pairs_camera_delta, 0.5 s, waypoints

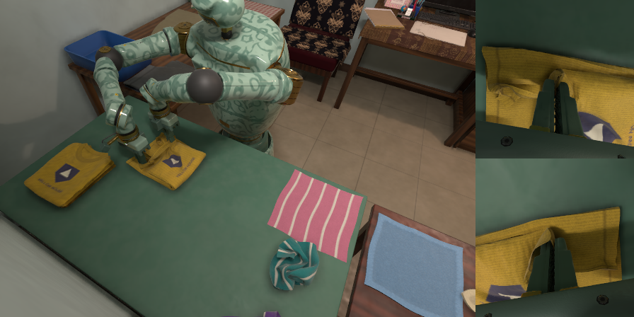R -349 11 942, 8 70 71, -83 -35 43, 3. L -267 -80 1018, 8 70 71, 83 35 -44, 4. Base. Camera 1541, 3 -64 -77

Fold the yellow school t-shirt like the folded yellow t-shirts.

R: position x=-3 y=+1 z=+4 rotation rx=+0.0 ry=+0.1 rz=-0.1 grip=+2 | L: position x=-3 y=+1 z=+4 rotation rx=-0.1 ry=+0.1 rz=-0.1 grip=-4 | base forward=+0 left=+0 turn_left=+0.0
